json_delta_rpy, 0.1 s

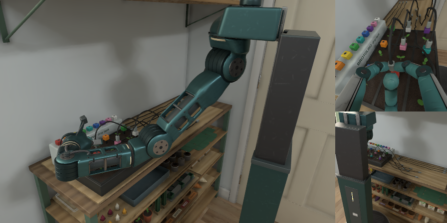R 485 224 992, 21 -85 -49, -83 10 -54, 15, tips 0 -12 154, 13 7 150, 18 -11 99. Base. Camera -101 779 1476, 41 -82 -41, -89 -46 3

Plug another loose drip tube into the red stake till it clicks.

{"arm": {"grip": 0.01}}
